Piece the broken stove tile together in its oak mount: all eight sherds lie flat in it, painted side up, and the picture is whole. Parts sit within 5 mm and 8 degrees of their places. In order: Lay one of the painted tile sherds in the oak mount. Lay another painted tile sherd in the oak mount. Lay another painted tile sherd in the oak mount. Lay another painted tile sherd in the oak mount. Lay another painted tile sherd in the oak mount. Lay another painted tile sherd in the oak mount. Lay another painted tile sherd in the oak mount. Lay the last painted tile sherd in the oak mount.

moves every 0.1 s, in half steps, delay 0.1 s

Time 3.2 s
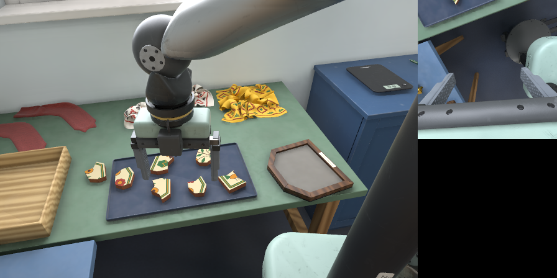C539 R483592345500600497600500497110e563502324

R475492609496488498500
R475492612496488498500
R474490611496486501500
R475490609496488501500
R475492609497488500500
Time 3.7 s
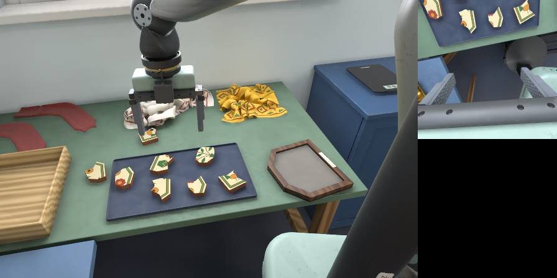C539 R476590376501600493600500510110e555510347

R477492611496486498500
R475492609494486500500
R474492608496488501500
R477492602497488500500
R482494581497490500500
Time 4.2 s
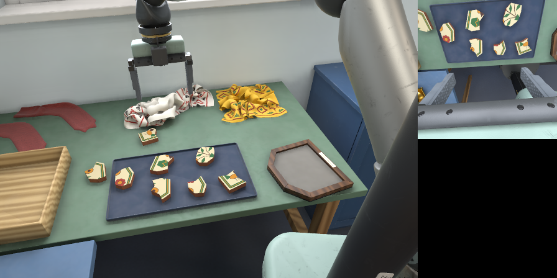C539 R470587407502599488598500522110e543526367

R486496556499494499500
R493496528
R497500508
hold
hold
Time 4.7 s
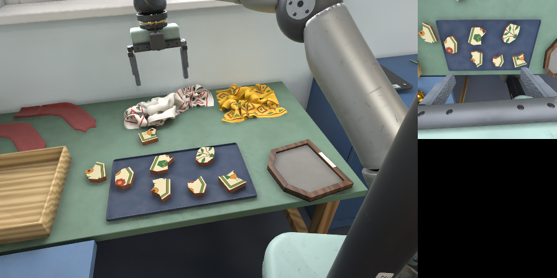C539 R468586418504599487597500526110e538533372

R490516495500486500475
R481536491501472501500
R468558486504456502500e487518509
R460572480506444503500
R454582480506438503500
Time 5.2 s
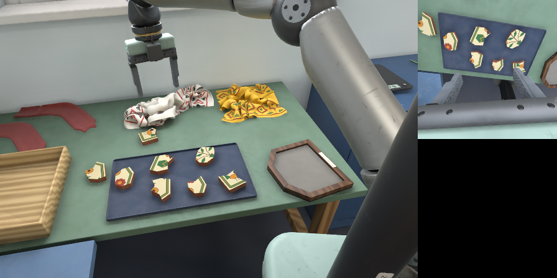C539 R463594416506599489589500545085e536535373

R453582478504436504500
R453582478503436503500
R453582478503436503500
R451582477503436506500
R453582478503436506500
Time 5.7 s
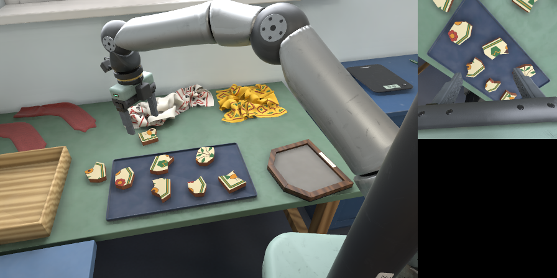C539 R449619409507600497541500591085e526547376

R453582478503436506500
R451582477501436507500
R451580477500436506500e470560511
R454576480500440506500
R464562484498452504500
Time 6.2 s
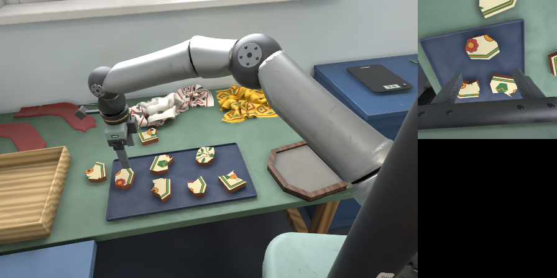C539 R435642402502600500480500598085e517562378

R474542486500466503500
R488522492500482503500
hold
hold
hold
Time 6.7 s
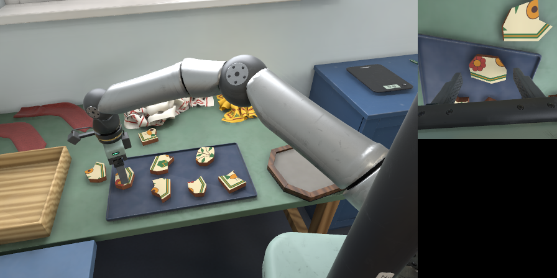C539 R431650400500600500459500591085e515567378

R500516503500502500500
R498530504
R500538503
R500534500
R500520500
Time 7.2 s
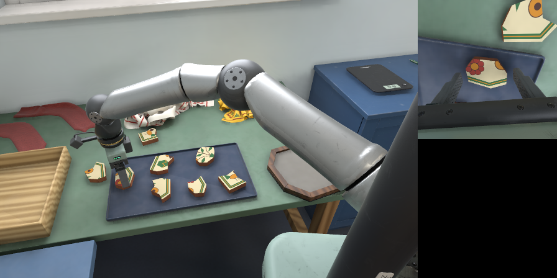C539 R431656401500600500459500591085e514570378

hold
hold
R500500500500500500475
hold
hold
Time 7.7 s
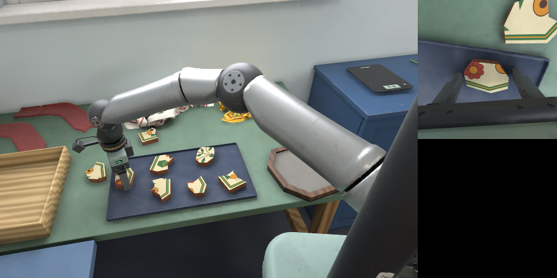C539 R431658401500600500459500591070e514571378

hold
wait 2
R500474500
R506448500500504500500
R540440499500524500500
R578450496500548500500
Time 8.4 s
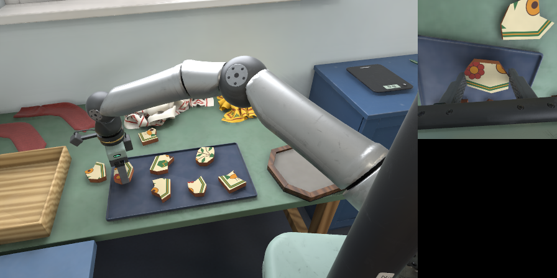C539 R434650400500600500467500594070e518563379

R605468499500562500500e583410516
R613490496499568499500
R616500496497570500500
R618500495497570500500
R619500497499570499500
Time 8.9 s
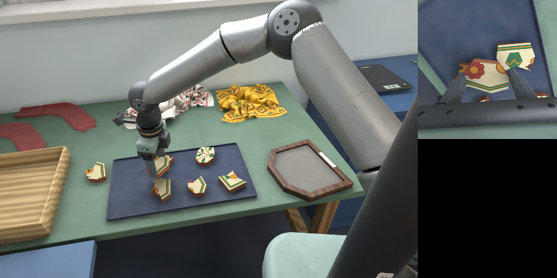C539 R462646400499600500524500597070e536543380

R618500498499570499500
R616498496499570499500
R616500496499570499500
R615500498500570500500
R615500498500570500500e551458467
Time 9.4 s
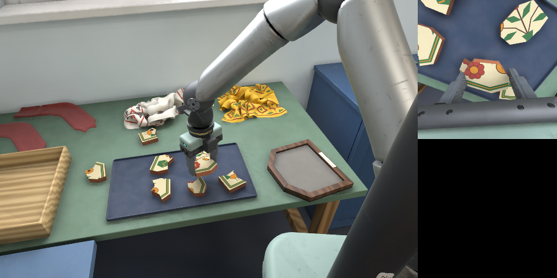C539 R494646398500600500580500560070e552526372

R616498496499570499500
R615498498499568499500
R615500498499568499500
R616500496500570500500
R616500496500570500500
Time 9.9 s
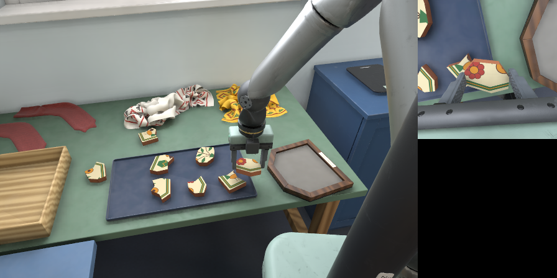C539 R527646398500600500600500497070e565515362

R613500496499568499500
R613502496499568499500
R609504498500564500500
R582518498500548500500
R550528498500530497500
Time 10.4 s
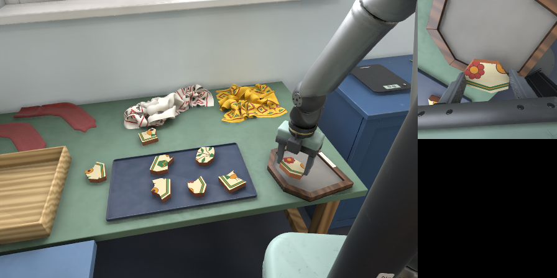C539 R559648396499600500576501435070e576510355

R521520499500514497500
R506506500
hold
hold
R480500502
R466500504
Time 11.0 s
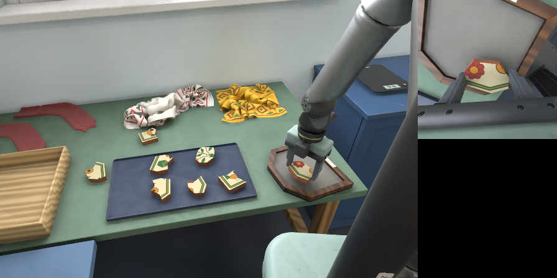C539 R561651396500600500571500430070e575512357

R476498503
hold
hold
hold
R500500500
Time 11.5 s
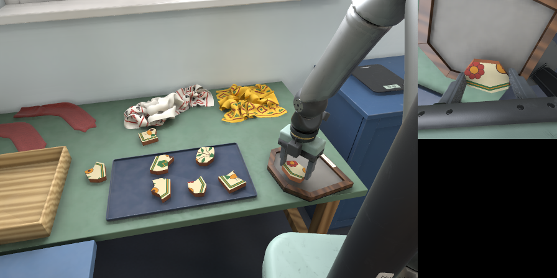C539 R557651397500600500572500430070e573512357

R501504501500498500500
R501506501
R500508500
R500510500
R500510500
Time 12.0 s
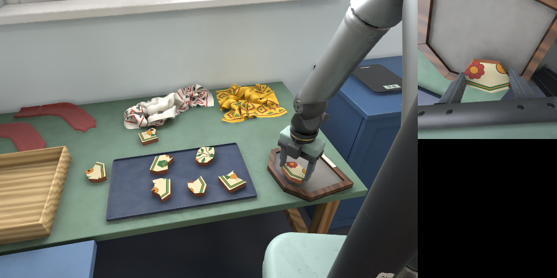C539 R557652397500600500572500431070e573513359

R500510500
R500510500
R500510500
R499510499
R497508497
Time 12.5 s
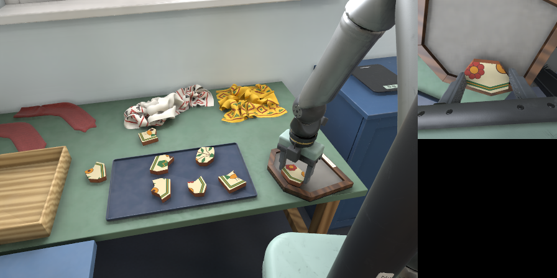C539 R557655397500600500572500431070e572514361

R499506499
R500504500
R500502500
hold
R500502500
hold
R500500500
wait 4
R500500500500500500514
R500500500500500500506
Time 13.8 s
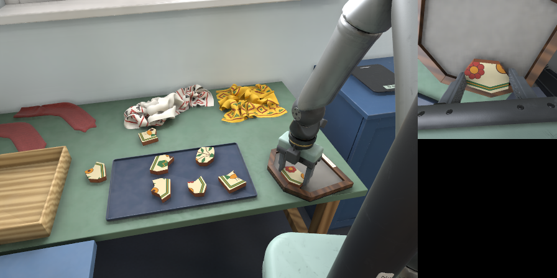C539 R557656397500600500572500431071e571515363

hold
hold
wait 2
R500474500
R494448500500494500516
R469448496499472501500
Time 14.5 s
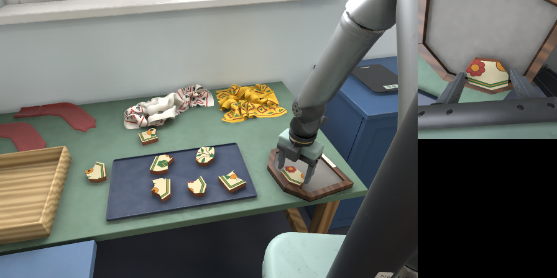C539 R557652397500600500573500431076e572514361

R441462495497446503500
R427478491496434501500
R424492491497430500500
R422500492499428501500
R422502492497430503500
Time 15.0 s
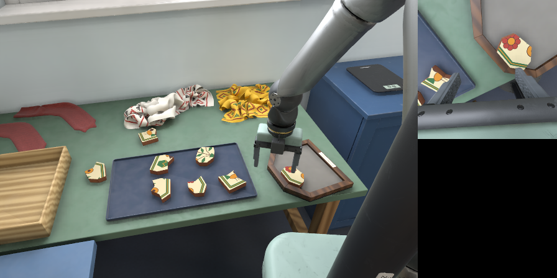C539 R537645395500600497599500488092e570512357

R424500491496430501500
R424500491496430498500
R424500491497430500500
R422502492497430500500e479524533
R425500493499430499500e474528534
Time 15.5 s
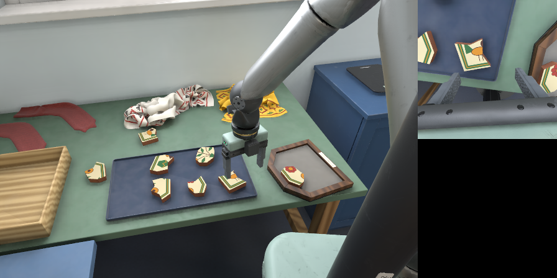C539 R518645393503600495588500547092e565516363

R425500493497430497500
R425500493497430497500
R424500494499430499500
R424500494499430499500
R424500494500430497500
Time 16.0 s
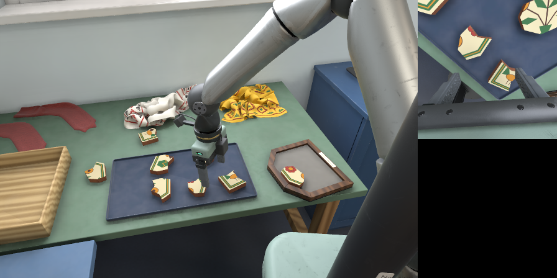C539 R497645391508600496538500593092e556524371

R424500494500430497500
R424500494500430497500
R425500495500428497500
R424500494501430499500
R422502495501430499500e457542512
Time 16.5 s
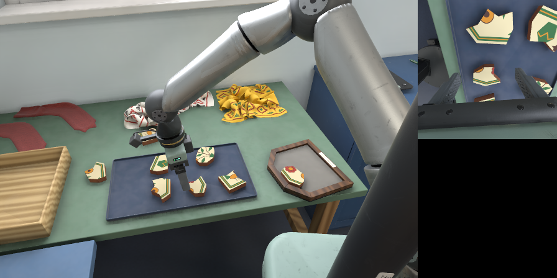C539 R473645389511599504463500593092e541536377

R425504495503432497500e457542509
R445516496501450499500
R463526496503468500500
R482520501501484501500
hold
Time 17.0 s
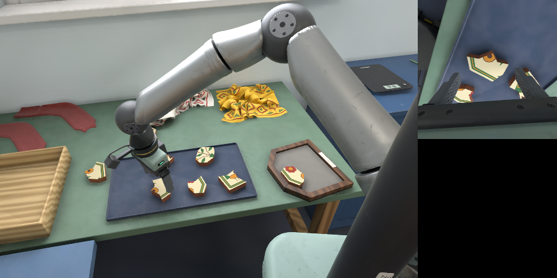C539 R460649388510599510429500570092e533545379

R500500500500500500500
hold
R500500500
R501502501
R500516503
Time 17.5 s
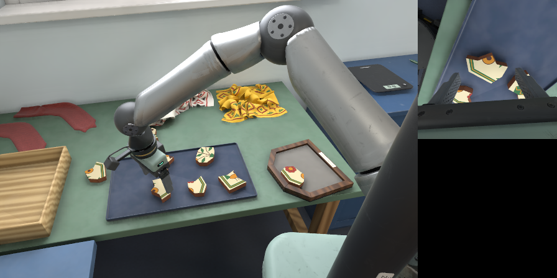C539 R460649388510599510428500570092e532546379

R500532503
R500540503
R501536501
R500522500
hold
